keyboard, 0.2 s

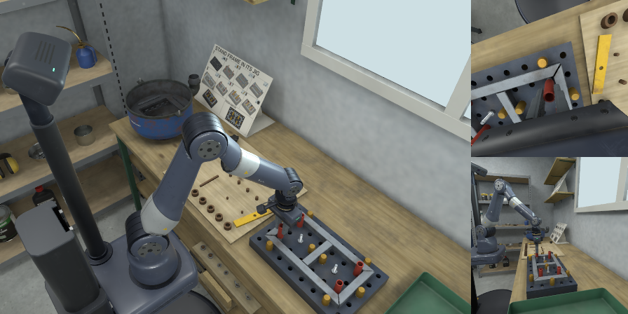R 160 1053 775, 0 100 0, -63 0 77, 20. Base. Camera 1169, 0 68 73, 100 -1 0

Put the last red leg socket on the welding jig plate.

> a1 f10 s1 x20
